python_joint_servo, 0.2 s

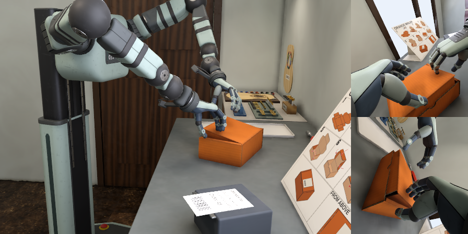R joints 106 44 43 115 1 19 -91, 505 -92 95, 28 12 -95, 57 78 26, 40, tips 13 14 104, 17 67 105, 3 65 105, -11 66 102. L joints 122 17 19 111 -23 18 -24, 513 23 144, -2 -54 -84, -93 32 -18, 67, tips 13 -2 105, 18 -81 105, 4 -82 105, -11 -77 103. Torso joints 725. Base. Camera 737 -1059 390, -33 91 -25, 94 34 1
right.servo_j([1.848, 0.761, 0.759, 2.014, 0.020, 0.335, -1.586])
right.gripper.move(0.040)
right.move_thumb(0.013, 0.014, 0.104)
right.move_index(0.017, 0.067, 0.105)
right.move_middle(0.003, 0.065, 0.105)
right.move_ring(-0.011, 0.066, 0.102)
left.servo_j([2.134, 0.305, 0.324, 1.943, -0.399, 0.311, -0.420])
left.gripper.move(0.067)
left.move_thumb(0.013, -0.002, 0.105)
left.move_index(0.018, -0.081, 0.105)
left.move_middle(0.004, -0.082, 0.105)
left.move_ring(-0.011, -0.077, 0.103)
torso.move(0.725)
base.move(0.000, 0.000, 0.000)

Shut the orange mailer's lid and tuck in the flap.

right.servo_j([1.852, 0.703, 0.768, 1.986, 0.123, 0.321, -1.519])
right.gripper.move(0.047)
right.move_thumb(0.013, 0.010, 0.104)
right.move_index(0.018, 0.071, 0.105)
right.move_middle(0.003, 0.068, 0.105)
right.move_ring(-0.011, 0.070, 0.102)
left.servo_j([2.228, 0.354, 0.256, 1.915, -0.393, 0.070, -0.515])
left.gripper.move(0.064)
left.move_thumb(0.013, -0.002, 0.104)
left.move_index(0.018, -0.075, 0.105)
left.move_middle(0.004, -0.077, 0.105)
left.move_ring(-0.011, -0.067, 0.102)
torso.move(0.724)
